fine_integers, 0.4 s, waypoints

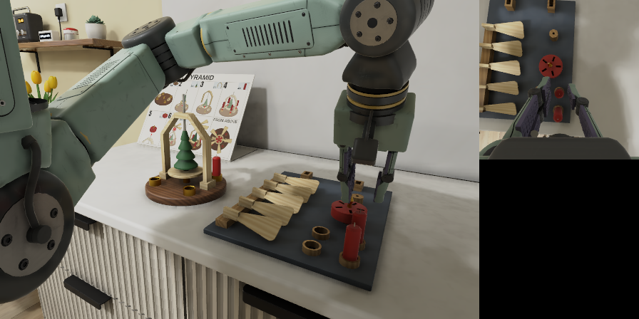R 547 -317 107, 43 -4 -90, -10 -100 0, 30. Base. Camera 101 -291 268, 89 35 -28, 37 -93 2
54712,-31662,10735,30420,-1500,6924,3049,0,0,0

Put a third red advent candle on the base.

54695,-31693,10137,30408,-1571,6880,3050,-10,10,-1
